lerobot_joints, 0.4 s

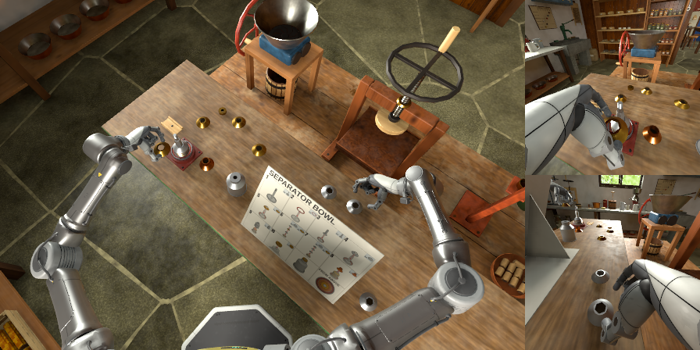R joints 54 86 -66 73 145 -63 -37, 577 -519 48, -27 42 -86, 86 51 -2, 38, tips 13 14 127, 16 88 129, 7 47 80, -11 43 71. L joints 57 48 -34 89 70 -66 45, 780 197 152, -7 -50 -86, -99 10 3, 31, tips 14 -17 125, 16 -81 124, 7 -48 69, -11 -46 61. Torso joints 624. Base. Camera 198 -123 1155, 41 -3 -91, -7 -100 0
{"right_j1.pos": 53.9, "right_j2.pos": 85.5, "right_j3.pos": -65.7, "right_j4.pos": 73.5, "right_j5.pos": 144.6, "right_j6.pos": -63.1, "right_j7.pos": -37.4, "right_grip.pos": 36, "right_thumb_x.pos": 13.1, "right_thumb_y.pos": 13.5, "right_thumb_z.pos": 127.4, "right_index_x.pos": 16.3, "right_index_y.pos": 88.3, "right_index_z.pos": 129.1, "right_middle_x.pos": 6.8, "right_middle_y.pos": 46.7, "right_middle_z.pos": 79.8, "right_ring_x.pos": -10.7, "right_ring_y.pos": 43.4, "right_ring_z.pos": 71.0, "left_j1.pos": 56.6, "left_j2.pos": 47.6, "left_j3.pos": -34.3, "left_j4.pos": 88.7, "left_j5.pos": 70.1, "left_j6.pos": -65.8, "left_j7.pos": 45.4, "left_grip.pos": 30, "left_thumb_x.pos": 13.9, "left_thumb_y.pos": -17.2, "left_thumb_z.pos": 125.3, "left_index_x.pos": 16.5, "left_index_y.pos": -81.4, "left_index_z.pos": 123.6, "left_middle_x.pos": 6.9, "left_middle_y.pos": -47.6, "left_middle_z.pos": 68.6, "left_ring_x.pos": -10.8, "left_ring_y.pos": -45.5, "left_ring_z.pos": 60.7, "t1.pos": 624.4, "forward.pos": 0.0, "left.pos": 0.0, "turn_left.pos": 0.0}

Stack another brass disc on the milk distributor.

{"right_j1.pos": 53.9, "right_j2.pos": 85.6, "right_j3.pos": -65.7, "right_j4.pos": 73.7, "right_j5.pos": 144.6, "right_j6.pos": -63.0, "right_j7.pos": -37.4, "right_grip.pos": 37, "right_thumb_x.pos": 13.6, "right_thumb_y.pos": 13.5, "right_thumb_z.pos": 127.5, "right_index_x.pos": 16.4, "right_index_y.pos": 89.1, "right_index_z.pos": 129.7, "right_middle_x.pos": 6.8, "right_middle_y.pos": 47.0, "right_middle_z.pos": 79.7, "right_ring_x.pos": -10.7, "right_ring_y.pos": 44.0, "right_ring_z.pos": 70.4, "left_j1.pos": 64.9, "left_j2.pos": 42.2, "left_j3.pos": -35.9, "left_j4.pos": 74.1, "left_j5.pos": 70.6, "left_j6.pos": -65.8, "left_j7.pos": 40.3, "left_grip.pos": 16, "left_thumb_x.pos": 16.0, "left_thumb_y.pos": -45.7, "left_thumb_z.pos": 117.0, "left_index_x.pos": 20.8, "left_index_y.pos": -54.9, "left_index_z.pos": 113.6, "left_middle_x.pos": 6.9, "left_middle_y.pos": -48.3, "left_middle_z.pos": 67.3, "left_ring_x.pos": -10.8, "left_ring_y.pos": -45.4, "left_ring_z.pos": 60.6, "t1.pos": 624.4, "forward.pos": 0.0, "left.pos": 0.0, "turn_left.pos": 0.0}
